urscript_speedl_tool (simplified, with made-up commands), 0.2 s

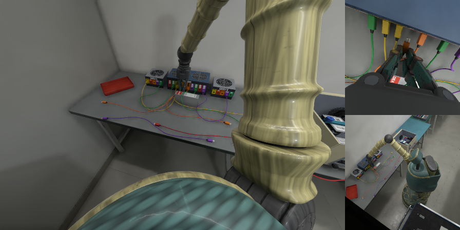R 69 457 693, -1 100 -1, 96 1 -28, 12. Base. Head -27 46. Camera 527, 0 72 69, 100 0 0

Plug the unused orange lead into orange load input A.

speedl(in_tool([0.015, 0.013, 0.043, 0.00, 0.00, 0.00]), a=5)
rq_move(255)
set_base([0.000, 0.000, 0.00])
set_head([0.00, 0.00])
